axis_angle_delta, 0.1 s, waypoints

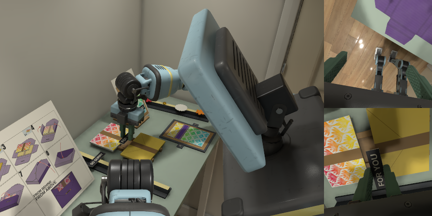R 525 -357 74, 2 0 -100, -96 29 -2, 21. L 382 202 208, 0 0 -100, 0 -100 0, 110. Base. Camera 299 577 795, 9 -84 -53, -99 -15 6

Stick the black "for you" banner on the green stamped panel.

right position: -8.7 -4.7 -0.1; rotation: 0.03 1.00 0.03 0.7; gripper: 1.9
base: 0.0 0.0 0.0
